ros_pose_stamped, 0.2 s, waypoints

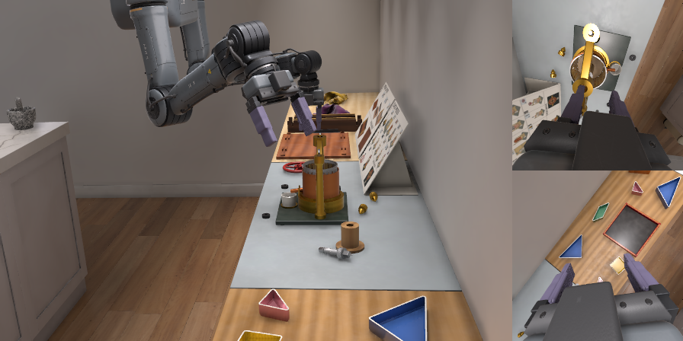R 407 -597 476, 39 -38 -84, -69 -72 0, 94. L 419 171 302, 1 0 -100, -100 1 -1, 47. Base. Camera 488 -1705 758, -13 94 -30, 99 12 -5
right_pose: {position: {x: 0.4075, y: -0.5967, z: 0.4757}, orientation: {x: 0.889, y: -0.359, z: 0.263, w: 0.106}}
right_gripper: {position: 0.0940}
left_pose: {position: {x: 0.4186, y: 0.1708, z: 0.3024}, orientation: {x: -0.704, y: 0.710, z: 0.000, w: 0.003}}
left_gripper: {position: 0.0474}
base: {forward: 0.0000, left: 0.0000, turn_left: 0.000}

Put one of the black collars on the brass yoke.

right_pose: {position: {x: 0.4066, y: -0.5967, z: 0.4754}, orientation: {x: 0.889, y: -0.360, z: 0.262, w: 0.106}}
left_pose: {position: {x: 0.3739, y: 0.1587, z: 0.2823}, orientation: {x: -0.704, y: 0.710, z: 0.003, w: 0.003}}
left_gripper: {position: 0.0369}
base: {forward: 0.0000, left: 0.0001, turn_left: 0.000}
